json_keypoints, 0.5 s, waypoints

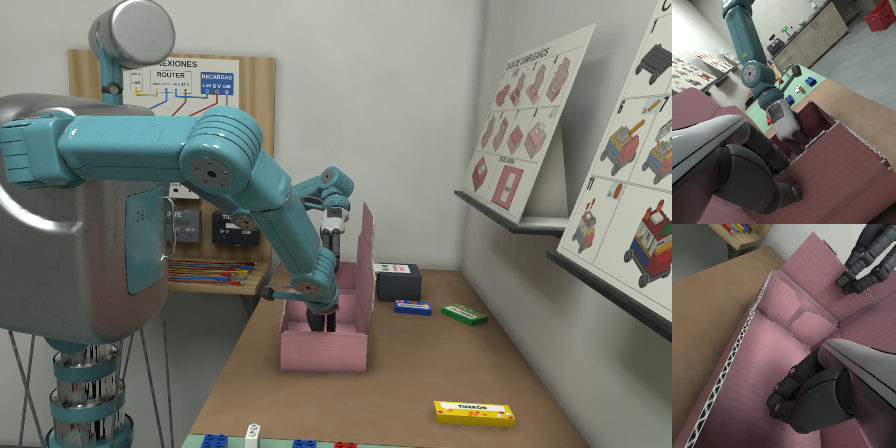R 494 -47 16, 2 6 -100, 23 97 6, 0, tips 14 46 123, 22 50 125, 5 48 123. L 498 115 137, 2 -20 -98, -8 98 -20, 2, tips 15 -38 124, 22 -55 127, 4 -55 125. Base. Camera 533 -1022 450, -2 98 -19, 100 3 4
{"right": {"points": [491.6, -53.5, 136.2, 492.0, -56.3, 15.8, 496.7, -36.9, 17.1], "thumb": [14.3, 45.8, 122.7], "index": [21.6, 50.5, 124.6], "middle": [4.9, 48.4, 123.2]}, "left": {"points": [496.4, 139.3, 254.3, 497.4, 126.2, 134.5, 499.2, 104.3, 139.0], "thumb": [14.7, -38.0, 124.4], "index": [22.0, -55.4, 126.6], "middle": [3.9, -55.4, 125.4]}, "base": [0.0, 0.0, 0.000]}

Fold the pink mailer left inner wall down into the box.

{"right": {"points": [490.5, -53.2, 126.8, 490.9, -56.4, 6.4, 495.5, -36.9, 7.6], "thumb": [19.4, 73.5, 107.7], "index": [19.0, 31.6, 114.9], "middle": [5.3, 41.9, 119.2]}, "left": {"points": [497.8, 139.9, 252.3, 498.4, 125.9, 132.5, 500.3, 103.6, 137.4], "thumb": [14.3, -38.5, 124.2], "index": [22.1, -55.8, 125.1], "middle": [3.9, -56.5, 124.8]}, "base": [0.2, 0.0, 0.000]}
